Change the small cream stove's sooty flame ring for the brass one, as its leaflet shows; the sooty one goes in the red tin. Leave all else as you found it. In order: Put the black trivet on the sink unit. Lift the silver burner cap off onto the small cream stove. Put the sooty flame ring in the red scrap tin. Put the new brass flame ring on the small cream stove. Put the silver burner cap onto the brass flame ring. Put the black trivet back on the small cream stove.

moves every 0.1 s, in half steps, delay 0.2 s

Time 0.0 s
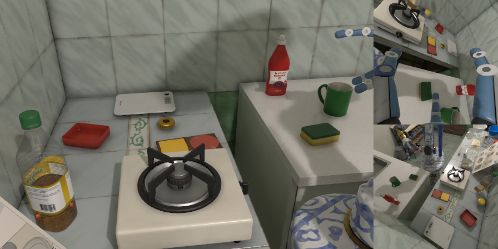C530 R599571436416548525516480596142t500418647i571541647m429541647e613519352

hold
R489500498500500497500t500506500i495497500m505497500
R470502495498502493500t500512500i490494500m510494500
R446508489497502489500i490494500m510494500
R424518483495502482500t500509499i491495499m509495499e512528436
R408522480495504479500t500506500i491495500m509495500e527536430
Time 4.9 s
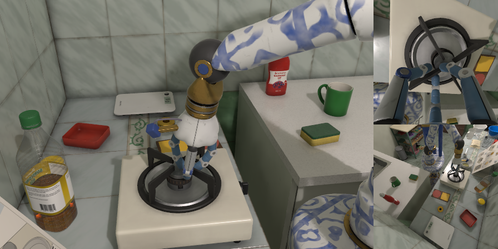C530 R502609396484598513516489598016t500484647i515508648m487508647e583521357

Rt500505500m505497500
Rt500505500m505497500
Rt500505497i492496496m508495495
Rt500516489i478487486m521487483
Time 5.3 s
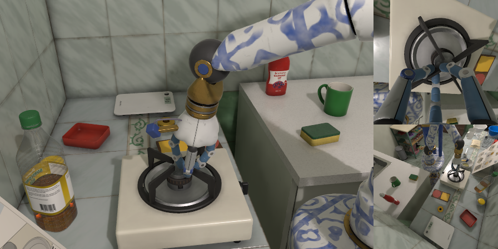C530 R502609396484598513516489598010t500489647i515509647m491506648e583521357

Rt500526481i467481474m532481469
Rt500529479i466481471m533479466
Ri468482473m530478469
Rt500527480
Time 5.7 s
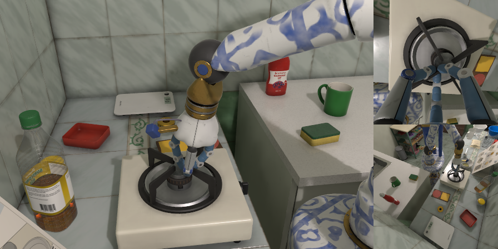C530 R502609396484598513516489598002t500492645i510506645m496507645e583521357

Ri470482474m528476470
R503498497500498500500
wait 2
Rm528475470
hold
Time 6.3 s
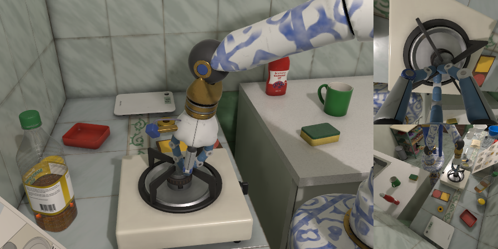C530 R502609396484598513515489598002t500492645i510506644m496506645e583521357

hold
R503484497m527474469
R503468497
R501448499i472484476
R502436504t500525482i474488479m525475473e524488521
R518432524500504500500t500527480i471487476m527474469e536484538
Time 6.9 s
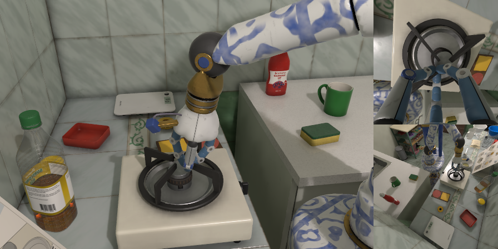C530 R502603396484598513515490598001t500492645i509503644m496506645e585520359

R538438547500506500500
R553462566500508500500m527473468
R564488578500512500500e533494508
R570502584501512499500e515502474
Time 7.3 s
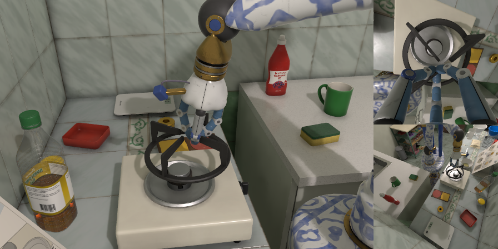C530 R510591405484598513519490598000t500492645i509504644m495505645e595516369

R569504582501512499500e507502474
R569508585501512499500t500528479i472488477m527472468
R569510585501512501500
R570510584503512500500
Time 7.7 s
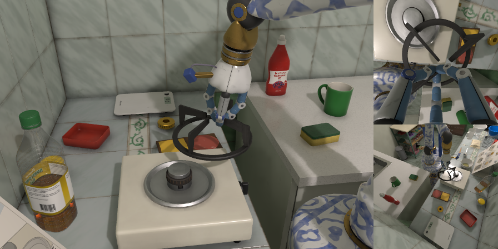C530 R525593423485598514527490596000t500492645i509504644m495505645e597516365

R569508582501512499500
R567508584501512499500i472489478m526471468
R569510585503512500500
R569510582503512500500
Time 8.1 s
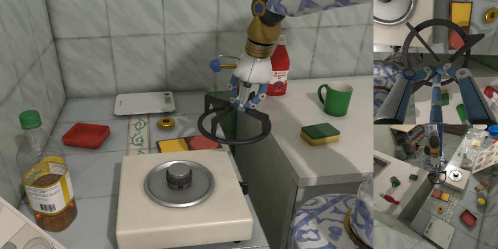C530 R540596441487598515536490593000t500492645i509504644m495505645e598516370

R569508582500512500500
R567508584500512500500
R569508585503512500500i473490479m526470468
R567510581503512500500
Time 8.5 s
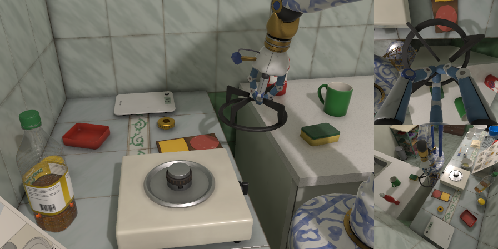C530 R555598459488598516544491589000t500492645i509504644m495505645e601515380

R566508583503512500500
R567510584503512500500
R567512584503512500500
R566516583503512500500i474490481
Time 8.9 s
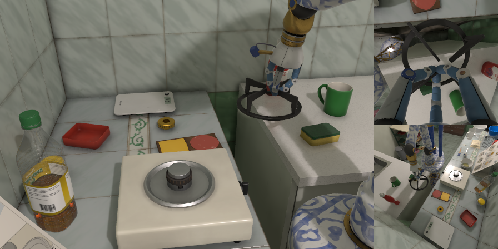C530 R571601477490598517551490585000t500492645i509504644m495505645e605516393

R567522581501512499500e534520567
R563534577503512500500i474491481m525469468
R557546572501510501500
R538556550501506501500
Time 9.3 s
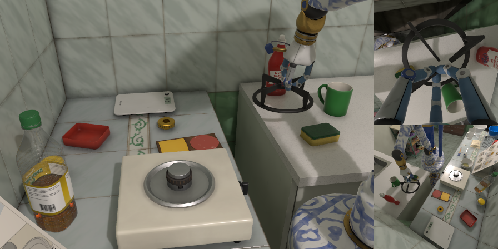C530 R586607494492598518559490580000t500492645i509504644m495505645e612521408

R523562528503504500500
R509548511
R502530504503502500500i476491482m526469467
R497520500
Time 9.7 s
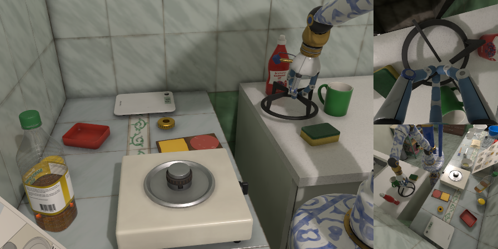C530 R592619502492598518562490578000t500492645i507505644m494504645e615525418

R499516499
R499510499i478490483
hold
Ri480490484
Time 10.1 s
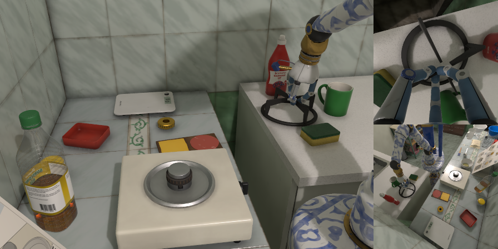C530 R592624502492598519562490578000t500492645i506506643m492503645e615526419

hold
Ri481490485m528471466
R500500500
R501504499
R501508499t499529478i482489486
R500498500
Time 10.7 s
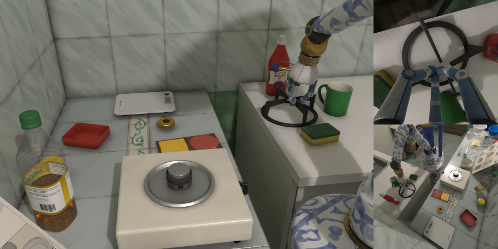C530 R592624502492598519562489578000t500492645i506506643m492503645e615526419

hold
R500498500
Rt499529478i483490487
hold
Rt499529478
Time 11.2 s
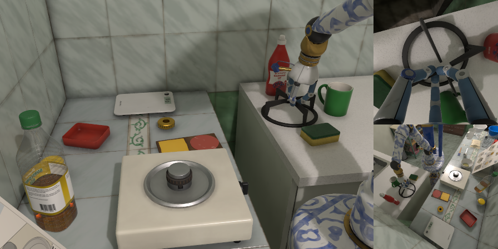C530 R592624502492598519562489578002t500490646i507505644m492504646e615526419

R500500500t499522486i488492492m525480476
R500498500t500507496i496498498m507492495
Rt500499500i501500500m499500500
Rt500499500i501501500m499500500
Rt500499500i501501500m499500500
Rt500498499i502501499m499500499
R500496500t500494499i506503500m493504499
R500480500t500488500i511505502m488507500
R498462496500498500500t500495501i506502502m494504501
R485450481504494501500t500494501i508504502m494504501
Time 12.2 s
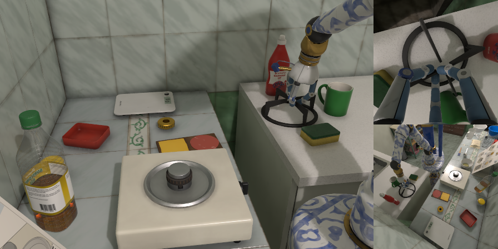C530 R592623502492598519562490578012t500485645i511508644m488506645e615526418

R467448462510490501500t500492501i510505502m493505501
R450462439514486502500t500486500i515508501m488507500
R436478424517482502500t500484500i515508500m486509500
R430488419517480502500i510506500
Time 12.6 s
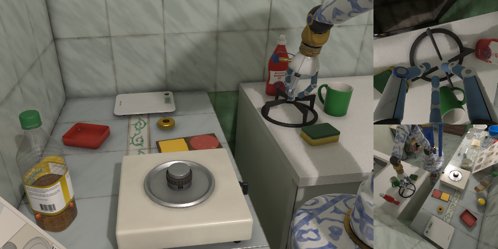C530 R586612496491597524558485580034t500475647i521513647m479512647e611520406

R429492418516478503500m494504500
R431492418513478503500i502501500
R431490418510478504500
R429490418507478504500
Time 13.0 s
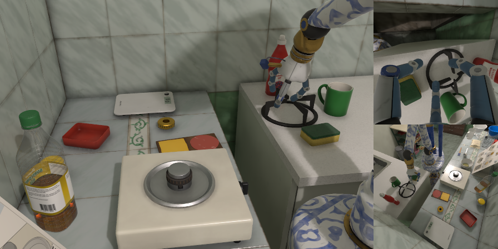C530 R571610479484592535545475586061t500462646i533519647m467519647e603515386

R427492419503476503500
R427492419500476503500
R429490421497476503500e490506448
R427490419496476502500
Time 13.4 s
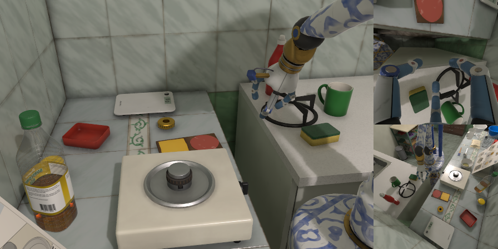C530 R555608462477590537531471591062t500461646i534519647m467519647e599516370

R426490421494476500500
R427490422493476499500
R426490421490476496500
R426488421490476494500
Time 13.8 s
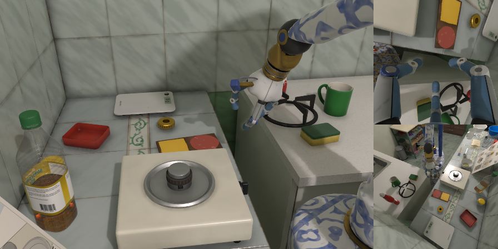C530 R539606444471591531515472595062t500461646i534519647m467520647e598517362

R424488419488476489500
R424490419486476485500
R427492422486476482500
R438488431486480482500
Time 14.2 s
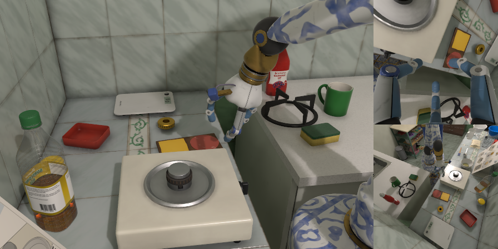C530 R522604426473594520496479598062t500461646i534519647m467519647e597516366

R443482444488482484500
R440484450491484484500
R435498437490482478500
R438508434490482478500
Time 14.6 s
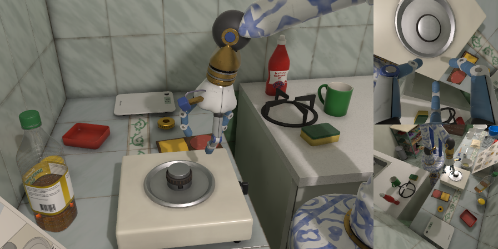C530 R509601413485598508480489597062t500461646i534519647m467520647e594519400

R456518453491488484500
R476520473495494490500
R489512488497496497500
R497504495
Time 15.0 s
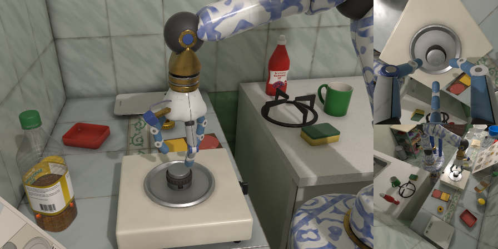C530 R498604401499600501469499595062t500461646i534519647m467520647e577527411

hold
hold
R500500500
hold
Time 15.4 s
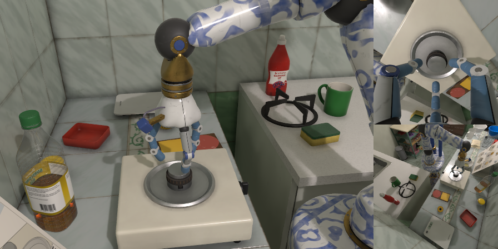C530 R497605400500600500468500595062t500461646i534519647m467520647e577527411

hold
R500512500
R500526500e494508510
R500528500e492508512
R501522501t500502500i498499500m502499500e493506507
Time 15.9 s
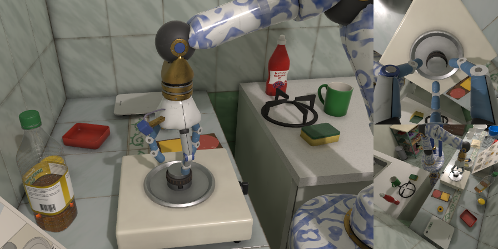C530 R497609400500600500468500595062t500461646i534519647m467520647e576528412

R500518500t500508500i493496500m507496500
R500514500t500512500i490494500m510494500
R500508500t500511500i490494500m510494500
Rt500503499i495497499m505497499
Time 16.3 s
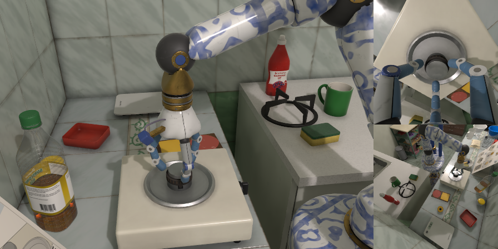C530 R497612400500600500468500595049t500468646i529516647m472517647e575529414

Rt500504497i491495496m509495496
Rt500509496i485492493m515491493
Rt500510496i485492493m516491493
Rm515492494
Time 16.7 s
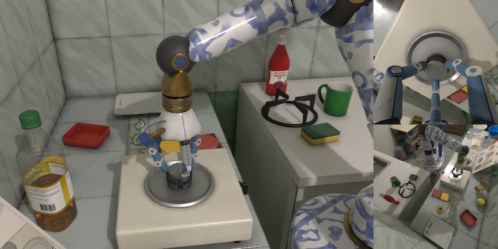C530 R497613400499600500468500595042t500472645i526514646m474514646e575529414

R500498500
R500486500
R504472504
R520470523i486493495
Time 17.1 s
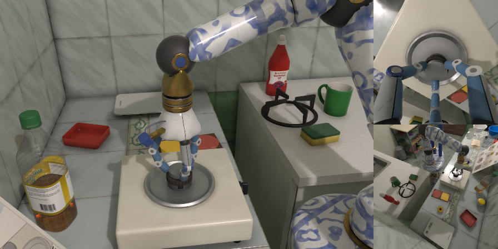C530 R497612400499600500468500595042t500472645i525514646m474514646e575529413

R537476549
R552492571
R560510580e556488509
R560524580e549494514
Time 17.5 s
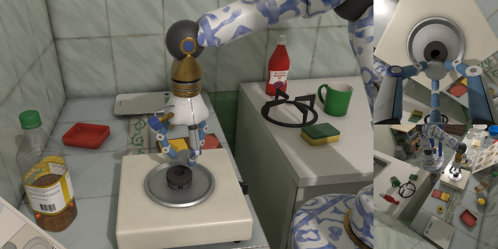C530 R505607409499600500468500595042t500472645i525514646m474514646e584525412

R554530572501500499500e539498513
R537536546
R517538520
R505530507
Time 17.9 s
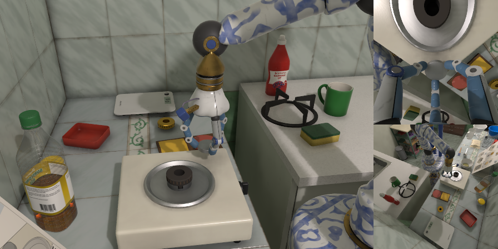C530 R516614424499600500468500595042t500472645i525514646m474514646e593525415

R501520501
R500510500
hold
hold
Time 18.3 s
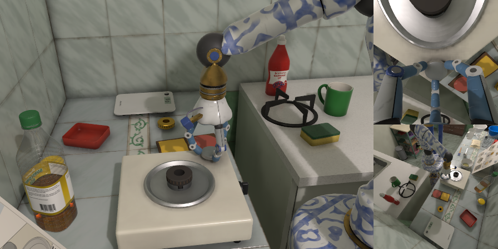C530 R517618425500600500468500595042t500472645i525514646m474514646e592526417

Rt500505499i493497498m508496498
R500500500t500501500i499500500m501500500
Rt500499500i501500500m499500500
Rt500498500i501501500m499501500
Rt500498500i502501500m498501500
R500498500t500497500i502501500m498501500
R500482500t500493500i506504500m494504500
R499466499t500497500i502502500m498502500
R494454492502502507500t500492501i506504500m494504500
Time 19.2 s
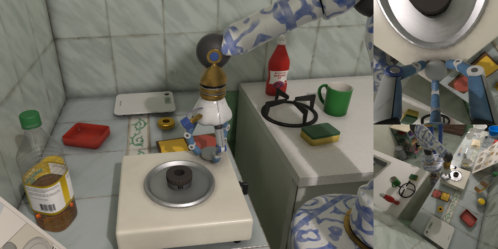C530 R517618425500600500468500595049t500468646i528515646m471516646e592525416

R486452485504506514500t500489501i509506500m491506500
R480464474507508522500t500488500i510506500m490506500e524476452
R471478466510510528500t500492500
R469488462510512531500
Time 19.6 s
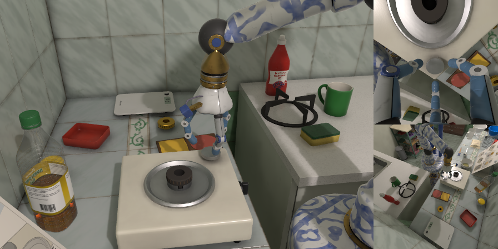C530 R514608422492600502471495596068t500458647i536520646m464521647e596521408

R468492461509512532500
R468494464510512533500i501501500e517484421
R468498464510512533500e518490447
R468500464510512533500
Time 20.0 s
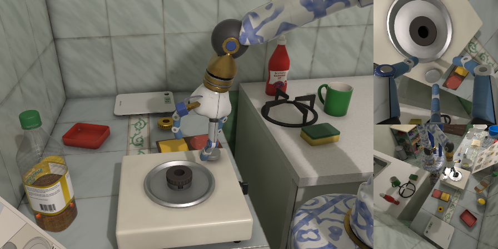C530 R507605414471595512482482597079t500452646i541523646m459524646e600516391

R467498465510510533500
R470496465510510531500
R472498465509510529500
R479500473506506524500
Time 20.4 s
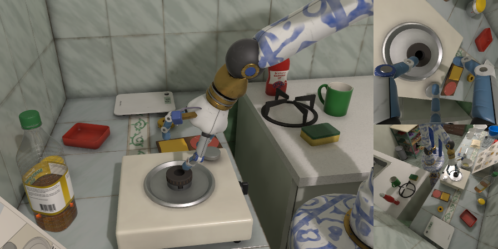C530 R499605407451584524496471595080t500452647i541524646m459524646e602515385

R485502481504504517500
R491502489
R496500496502502504500
hold
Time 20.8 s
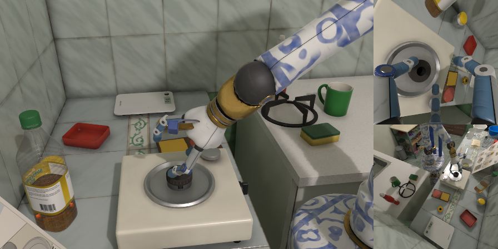C530 R494605402440574530505466594080t500452647i541524646m459524646e601515382

hold
hold
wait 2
R501514499
R500528497
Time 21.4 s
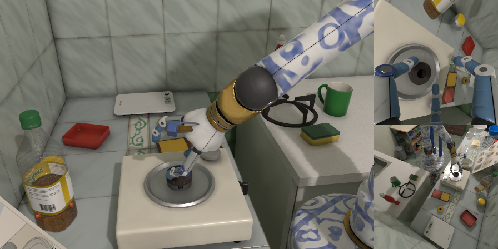C530 R494604402439573530506466594080t500452647i541524646m459524646e601515382

R500530497
R501526499t500503500i498499500m503499500
R503520500t500508500i493496500m507496500
R501516499t500512500i490494500m510494500
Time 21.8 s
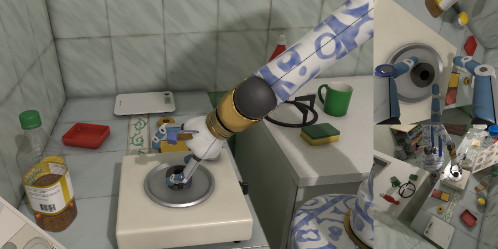C530 R494610401439573531506466594080t500452647i541524646m459524646e597515378

R500508500t500512500i490494500m510494500
Rt500512500i490494500m499500500
Rt500501500i499500500m501498500
Rt500505498i496498499m508493498
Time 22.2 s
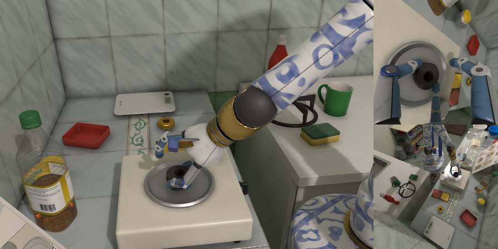C530 R494613401439573530506466594061t500462647i532518646m465521647e595516376

Rt500508497i491495497m517487495
Rt500513496i486492495m520487494
Rm517488494
Rt500516495i492495497m517485494
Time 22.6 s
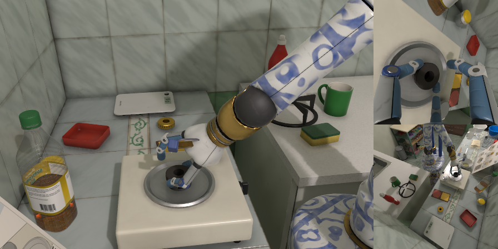C530 R494613401439573530506466594054t500463647i525515645m467522647e595516376

hold
Ri499499500m514483495
hold
hold
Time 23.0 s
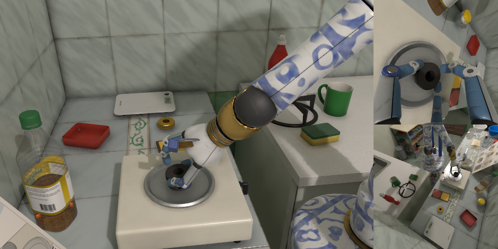C530 R494613401439573530506466594045t500464646i515509641m470523646e595516376

Rt500515496m514481494
R499498501
hold
hold
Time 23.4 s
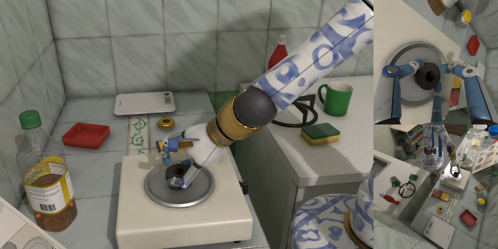C530 R494613401439573530506466594045t500464646i515509642m469523646e595516376

hold
R500484500
R496470502
R485460516m514481494
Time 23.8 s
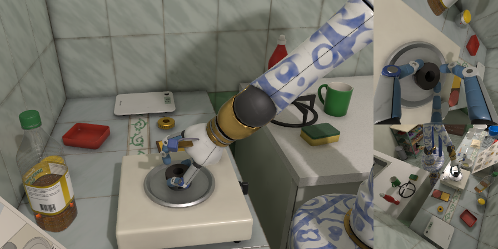C530 R494611401439573531506466594046t500464646i515509642m469522646e596515377

R469458534500502500500
R449472557501504501500
R432492573502506504500
R424508580502506504500m513480494e406524467
